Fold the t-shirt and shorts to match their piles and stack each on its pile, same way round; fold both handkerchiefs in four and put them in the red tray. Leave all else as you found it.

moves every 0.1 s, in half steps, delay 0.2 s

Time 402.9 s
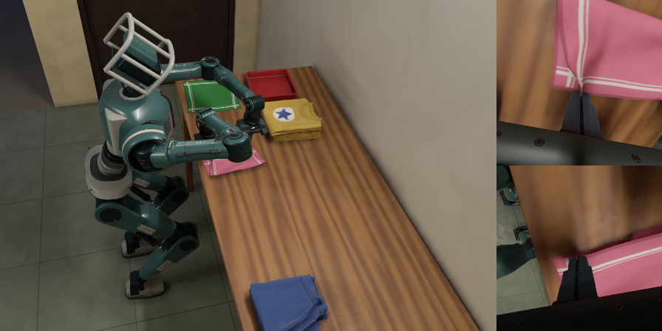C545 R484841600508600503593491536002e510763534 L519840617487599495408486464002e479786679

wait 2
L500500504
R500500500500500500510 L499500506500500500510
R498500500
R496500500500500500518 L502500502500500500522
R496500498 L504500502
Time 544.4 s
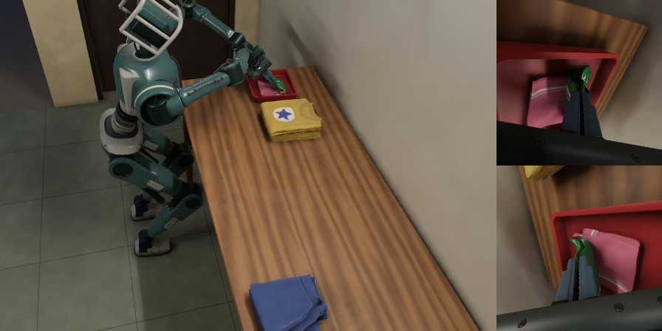C545 R550827716565575512430566473004e504768638 L545829738569573495572433520002e445770782

R483518494500498500500e511538489 L480516496500498498500
R482516496e507530489 L478516498
R482514496500498500500e507530491 L480512496502498500500
R484512496e505524491 L484510496e493520505
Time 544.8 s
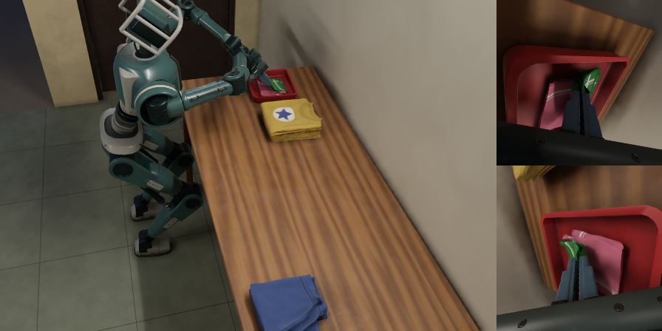C545 R546831715565575513430566472004e507775635 L540833737569572496571433522002e443774783

R490510497500498500500e503514494 L488510497500498500500e493522505
R494506497e502514496 L492510499e496522504
Re502508498
R498502500
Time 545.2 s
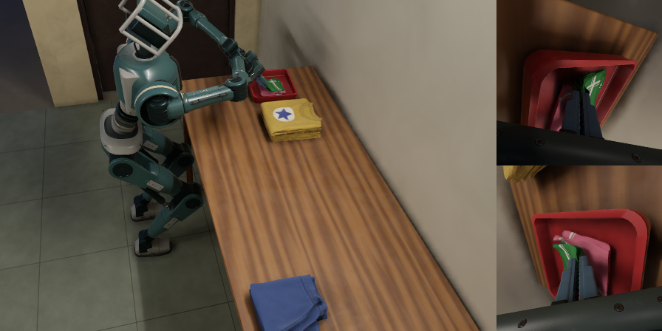C545 R543833714565575514430566471004e507779633 L537835736569573497571433522002e442777784

hold
hold
hold
R496502498 L496502500
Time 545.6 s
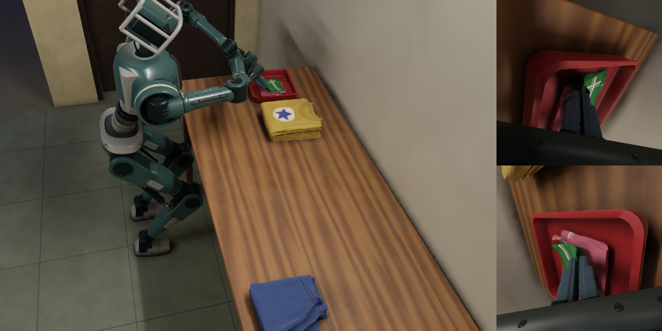C545 R543833714565575514431566471004e508780633 L537835736569572497571433522002e442778784

R492504497e502512496 L494504499e498512502
R492506497e500514496 L494506499e496520502
R494506499500500500510e500512498 L496506500500498500512e498516502
R496502500e500506500
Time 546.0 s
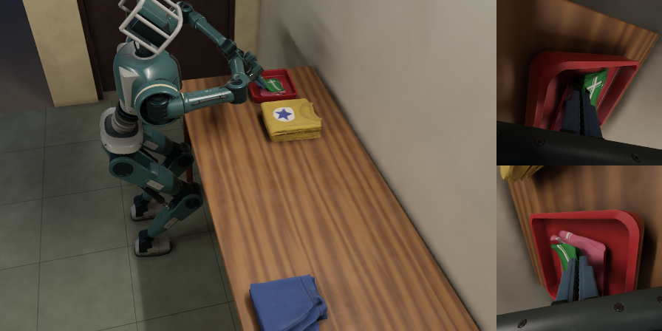C545 R542833714565575514431566471004e508781633 L536836736569572497571433522002e441779785

R496500500500500500516e500504500 L498498500500500500514
R496498500
R496498500 L496498500
R496494500 L494494499
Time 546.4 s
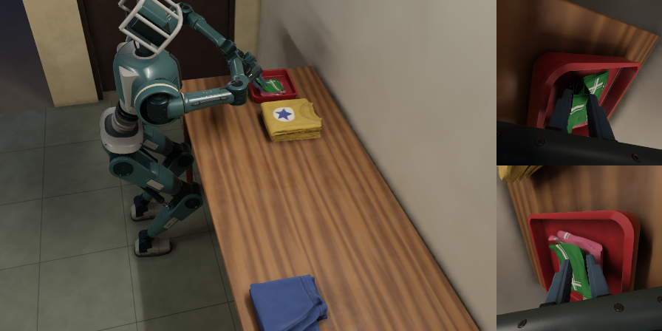C545 R541834714565575514431566471022e508782632 L536836736569572498571433523022e441781785

R494490497 L492490499
R488486497e502500496 L490488501
R486484496e500504496 L486484500
R482480498e502504498 L480480500
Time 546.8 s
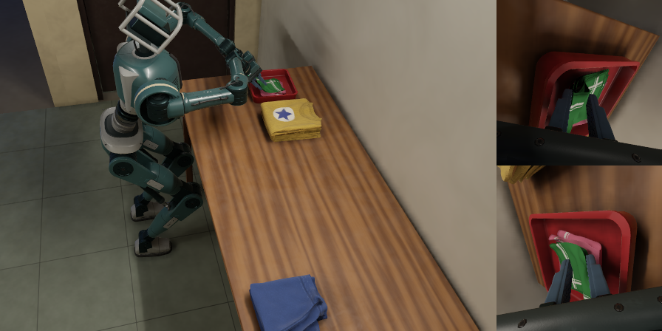C545 R540832713565575514431566471022e508782632 L534835736569572498571433523022e440780785

R480476496e500500498 L478476500
R474478495e502504496 L476480501
R476470495e500498500 L478470502
R477480493e500504502 L474480499
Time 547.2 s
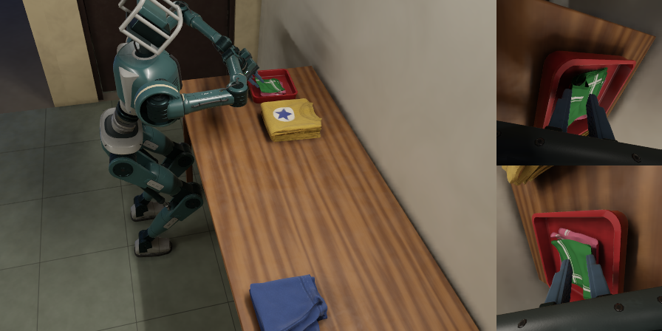C545 R536828713565575514431566471022e508783631 L530831736569572498571433523022e437779787

R482478496e500498502 L482476500
R490492497 L488490501
R498494500
hold
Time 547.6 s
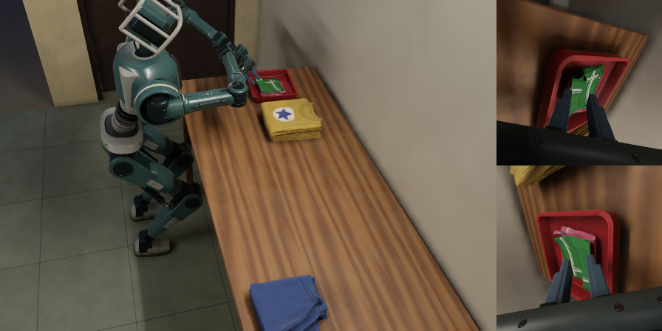C545 R531823712565574514431566471022e509783631 L526826736569572498571433523022e432777788

hold
R496496498498498502503 L498496500504502502503
R491490495495496506509 L492490503507504507508
R483482490495494508500 L483482504511504509500
R480476484495494509507 L477476507515506514507
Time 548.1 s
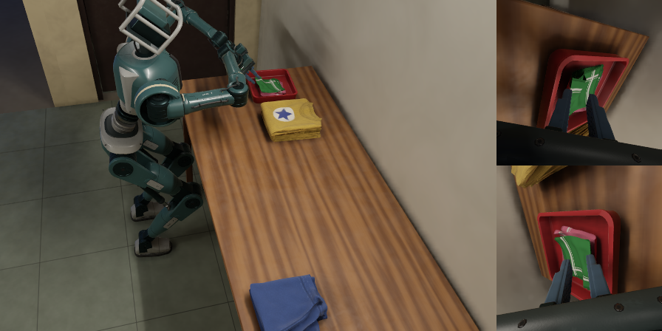C545 R531822711564575514430565470027e509782631 L525825736568573498572434521027e432776788

R474470479493492511500 L471470509516508516500
R471470475492490513507 L467470510518510518507
R469472470492490513500 L465472510518510520500
R470474466490490513509 L465472510518510520509
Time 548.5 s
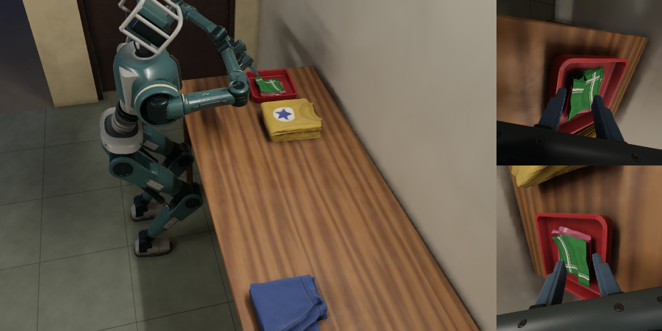C545 R526817708558580514428559463042e510779627 L520820738561580503579439510042e431772788

R470476466490490513500 L465472510518510518500
R468478464490488513512 L463474510516510518512
R466480460490486515500 L461476508510514519500
R465480456488482517514 L457478507504516521515
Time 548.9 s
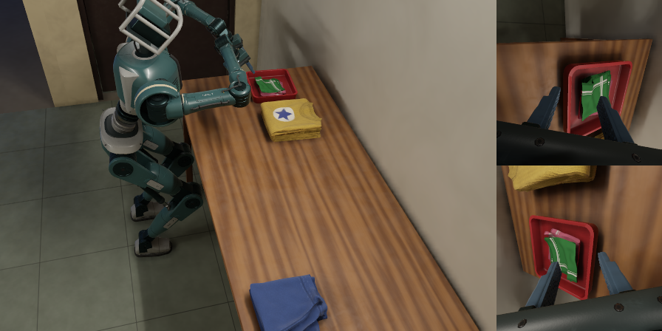C545 R520812702550585513426550456054e511777624 L513814740551586509586449498054e431769788

R465480452486480517500e504470460 L455478507502516520500e475486505
R466482448488480517514e501448454 L455478507502516520515
R464484442488480517500e498440445 L453478505502518520500
R465484438488480517514e496450443 L451480507502518520513
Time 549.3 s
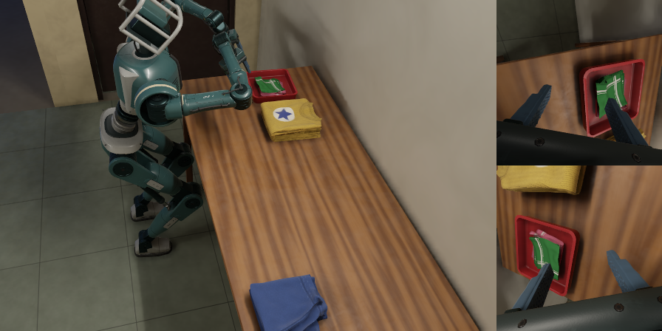C545 R513807693539591512428538443077e512773617 L504809742540591509591462486077e427766789

R463484437488482517500e494458447 L449480506502516518500
R465488438488482515510e492464447 L451484505500516518509
R468490442490484513500e494478449 L457486505500514516500
R473492451492486513503e494490461 L463488504500512514503
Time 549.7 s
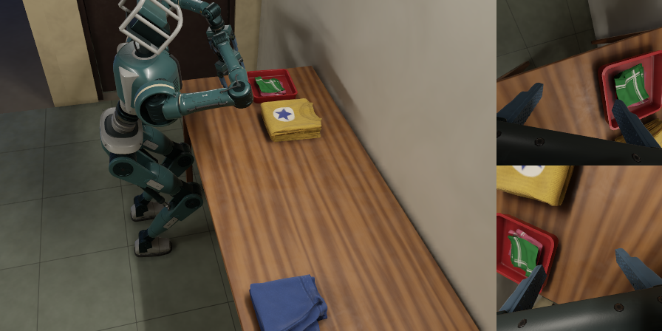C545 R505804680527596509433525430099e511763605 L494805743527596506593475474099e422765789

R482494464493490509500e495492473 L473492503501508510500
R489496477495494506500e494486481 L482496502501504506500
Re497492492 L492498503502502504500
R498500496 L498500500
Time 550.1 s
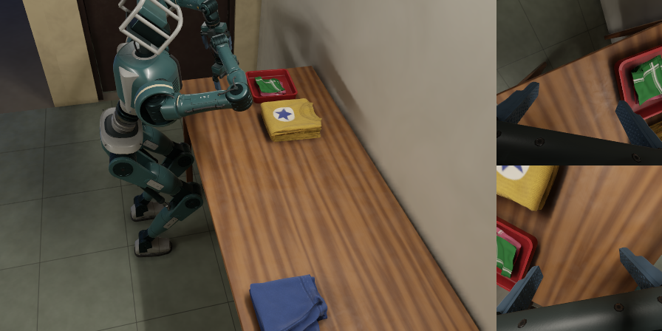C545 R500802669518598505439515422110e510759596 L486802744518598504592484465110e419765790

hold
R500500500
hold
hold
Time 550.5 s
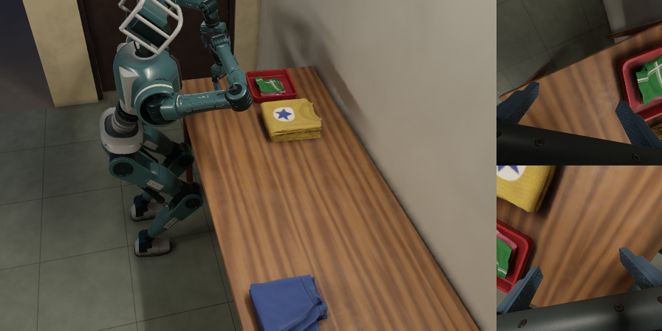C545 R499802668517598505440514421110e510758594 L485802744517599504592486464110e419764790

hold
hold
hold
hold
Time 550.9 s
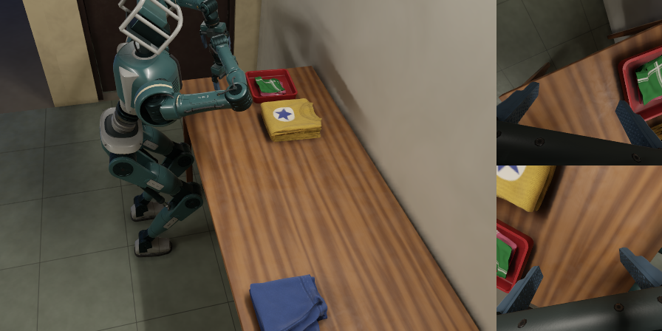C545 R499802668517598505440514421110e510758595 L485802744517599504592486464110e419764790

hold
hold
hold
hold
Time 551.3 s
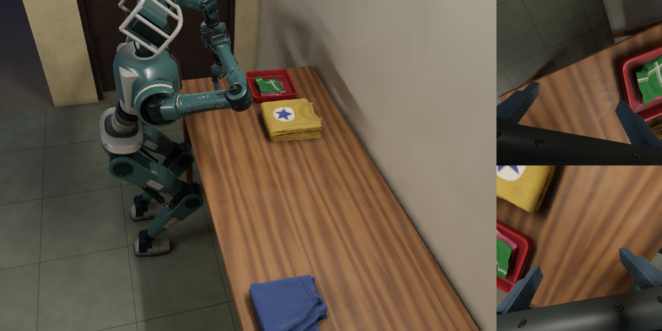C545 R499802668517598505440514421110e510758595 L485802744517599504592486464110e419764790

done
